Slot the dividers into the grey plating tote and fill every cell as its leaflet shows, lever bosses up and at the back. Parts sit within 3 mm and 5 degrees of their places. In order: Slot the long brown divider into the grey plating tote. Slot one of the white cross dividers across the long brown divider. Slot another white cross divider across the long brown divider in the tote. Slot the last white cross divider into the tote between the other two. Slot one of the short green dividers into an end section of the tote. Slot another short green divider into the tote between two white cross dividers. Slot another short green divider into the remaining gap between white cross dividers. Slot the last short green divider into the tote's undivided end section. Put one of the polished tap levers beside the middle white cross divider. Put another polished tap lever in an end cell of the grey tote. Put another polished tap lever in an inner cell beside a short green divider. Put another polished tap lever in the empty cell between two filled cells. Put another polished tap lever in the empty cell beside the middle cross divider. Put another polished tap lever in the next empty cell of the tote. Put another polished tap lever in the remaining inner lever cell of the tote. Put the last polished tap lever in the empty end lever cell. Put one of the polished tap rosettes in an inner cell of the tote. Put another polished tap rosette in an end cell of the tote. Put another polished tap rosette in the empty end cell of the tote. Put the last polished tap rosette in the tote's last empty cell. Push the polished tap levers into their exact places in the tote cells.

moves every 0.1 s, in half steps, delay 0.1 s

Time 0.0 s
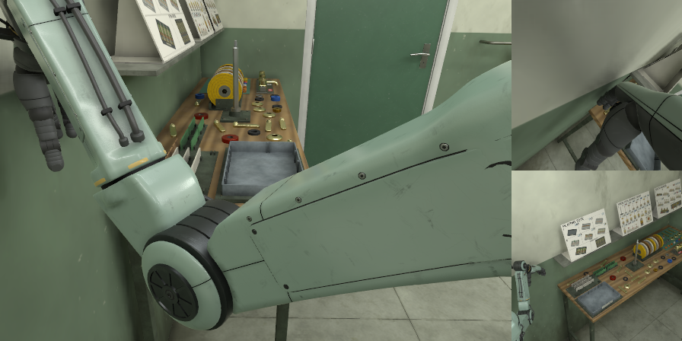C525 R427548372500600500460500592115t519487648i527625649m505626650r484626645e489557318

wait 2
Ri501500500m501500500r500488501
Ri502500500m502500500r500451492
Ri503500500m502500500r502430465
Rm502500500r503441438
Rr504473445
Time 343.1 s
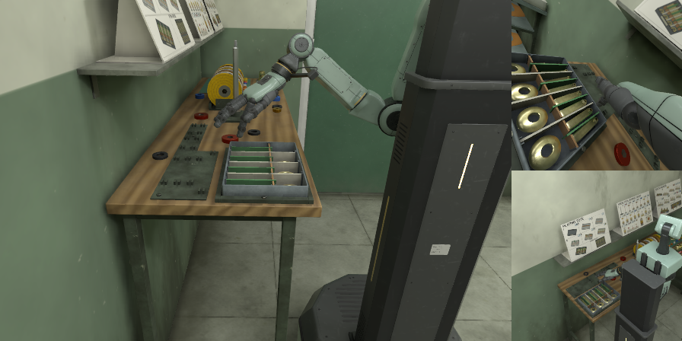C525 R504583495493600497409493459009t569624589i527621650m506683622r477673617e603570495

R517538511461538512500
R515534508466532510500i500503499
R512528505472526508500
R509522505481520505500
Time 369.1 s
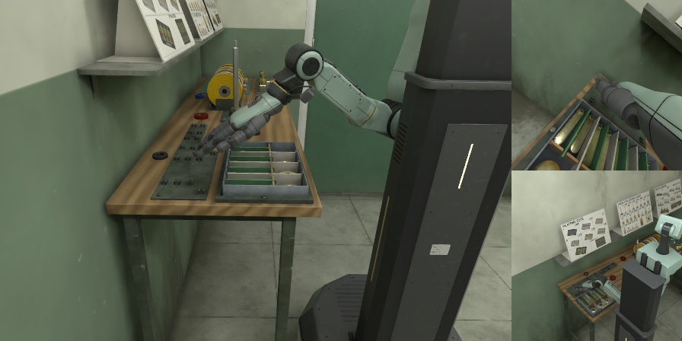C525 R497585442500600497400500491034t569624588i535672616m506683623r477672617e596569481

Ri496492508m500501499
Ri497492508
Ri498492507
Ri499494505
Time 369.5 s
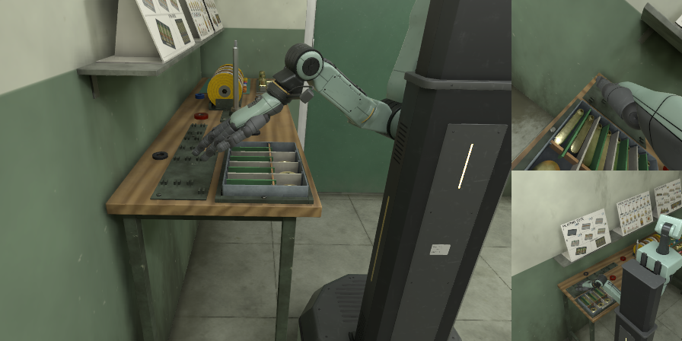C525 R497585442500600497400500491029t569624588i530661628m506684622r478673616e596569481

Ri499493506
Ri499494505
Ri499494505
Ri499491506
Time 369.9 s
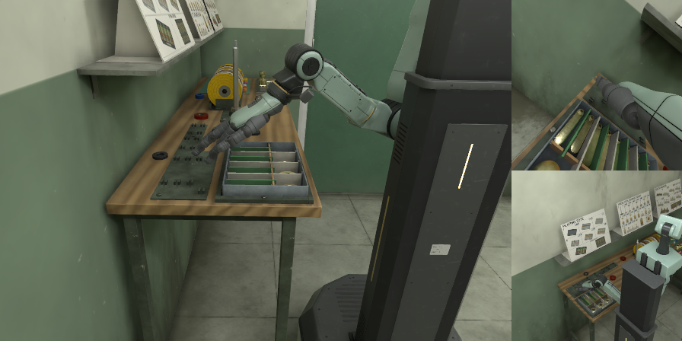C525 R497585442500600497400500491025t569624588i529653634m506684622r478673616e596569481

Ri500490506
Ri500490506
Ri500491505
hold
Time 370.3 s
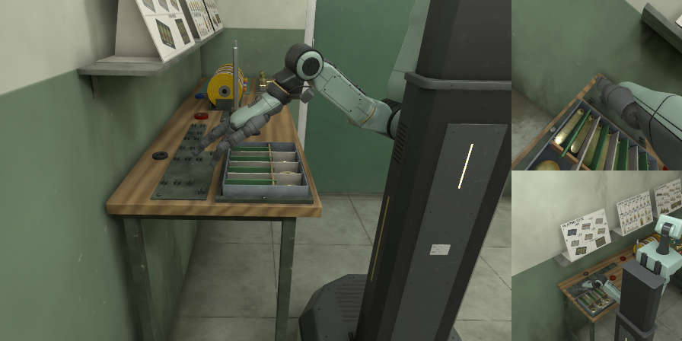C525 R497585442500600497400500491019t569624588i528641642m506684622r478673616e596569481

Ri499489505
Ri499489504
Ri499490504
Ri500493502
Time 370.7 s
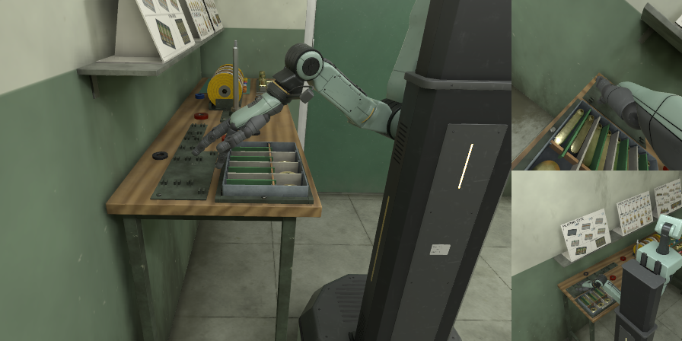C525 R497585442500600497400500491013t569624588i527627648m506684622r478673616e596569481

hold
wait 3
Ri500499501
hold
Ri499500500
